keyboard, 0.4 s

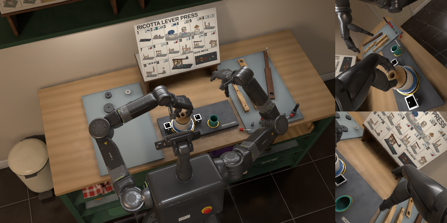R 275 1527 1059, 0 100 0, -57 0 82, 96, tips 15 -12 123, 21 106 124, 4 106 125, -13 107 122, -28 104 102. L 93 1576 927, 0 100 0, -95 0 -30, 24, tips 14 -25 124, 23 -64 125, 6 -64 125, -10 -43 55, -22 -42 51. Base. Camera 1708, 1 86 51, 100 -1 0

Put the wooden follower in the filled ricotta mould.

L> d1 f16 i1 x15
